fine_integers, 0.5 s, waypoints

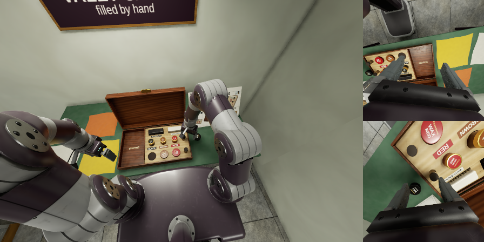R 400 -113 929, 1 1 -100, 50 87 1, 74. L 250 321 1125, 1 0 -100, 34 94 1, 94. Base. Head -8 55. Camera 13 -9 1671, 57 -8 -82, -14 -99 0
39979,-11299,92943,8105,30306,178,7433,25029,32133,112487,5447,30882,90,9400,0,0,0,-1404,9601

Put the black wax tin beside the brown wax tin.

43425,-19171,91053,8043,30301,-90,7433,25025,32083,112503,5448,30890,99,9400,0,50,1,-1398,9599
